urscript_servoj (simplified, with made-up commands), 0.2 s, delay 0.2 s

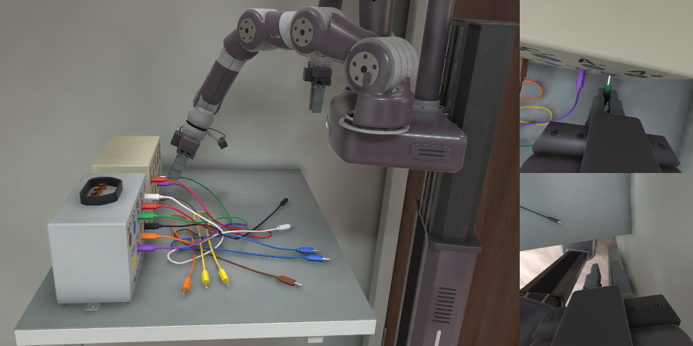R joints 44 1 20 148 12 11 -73, 198 -311 233, 4 2 -100, 30 -96 -1, 25. L joints -35 71 9 62 -42 28 87, 560 -81 67, 39 11 -91, 28 -96 0, 12. Torso joints 857. Base. Camera 131 1083 524, 15 -93 -34, -98 -17 4
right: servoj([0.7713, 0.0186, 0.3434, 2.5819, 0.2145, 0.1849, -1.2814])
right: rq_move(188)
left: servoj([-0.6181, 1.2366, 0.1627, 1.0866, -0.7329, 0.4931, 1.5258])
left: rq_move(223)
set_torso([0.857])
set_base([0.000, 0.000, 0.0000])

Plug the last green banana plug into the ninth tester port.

right: servoj([0.7685, 0.0208, 0.3424, 2.5811, 0.2125, 0.1846, -1.2766])
left: servoj([-0.6044, 1.2608, 0.1425, 1.0609, -0.7055, 0.5038, 1.4822])
left: rq_move(255)
set_base([0.000, 0.000, -0.0001])
